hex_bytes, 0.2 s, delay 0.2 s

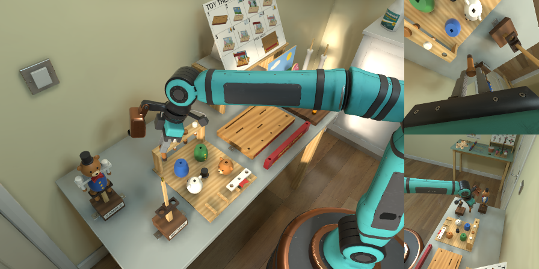R -119 657 576, -33 94 -7, 22 1 -98, 21. Camera 875, 0 73 69, 100 0 0

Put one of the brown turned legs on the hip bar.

79E9A38947607FE639FED
